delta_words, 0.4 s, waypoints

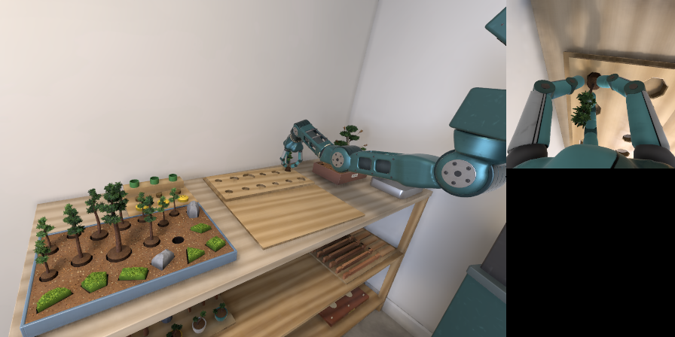R 224 420 1150, -2 97 22, 7 22 -97, 24, tips 0 -20 152, 17 10 151, -17 10 152. Base. Camera 477, 4 37 93, 99 -10 0

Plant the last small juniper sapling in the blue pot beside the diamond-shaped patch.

R right 0 tipaway 0 close 12t500506501i496497501m504497501 B500500500
